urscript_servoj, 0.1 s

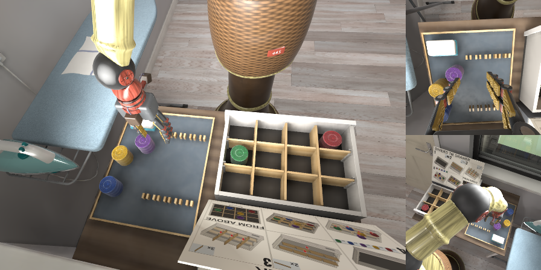R joints 53 33 39 79 1 30 -30, 392 -466 126, 0 1 -100, 39 92 1, 70. Torso joints 415. Camera 773 -332 728, -49 1 -87, 22 97 -11
servoj([0.9164, 0.5731, 0.6727, 1.3802, 0.0194, 0.5164, -0.5317])
rq_move(119)
set_torso([0.415])

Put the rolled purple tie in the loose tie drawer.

servoj([0.9783, 0.6190, 0.6460, 1.3239, 0.0025, 0.5477, -0.5788])
